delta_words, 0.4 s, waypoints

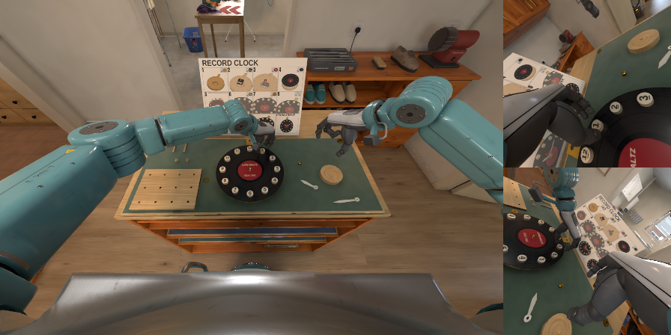R 233 374 351, 0 100 1, -51 -1 86, 47, tips 15 5 124, 15 89 124, 6 43 74. L 45 485 439, 0 100 3, -74 2 -67, 30, tips 15 -24 125, 24 -69 126, 6 -69 125. Base. Head 0 55. Camera 551, 0 82 57, 100 0 0

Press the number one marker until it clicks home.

R right 0 close 1t500500500i500500500m500500500 L right 12 down 6 away 16 tipaway 2 tipright 4 open 1t500500500i500499500m500500500 E499500
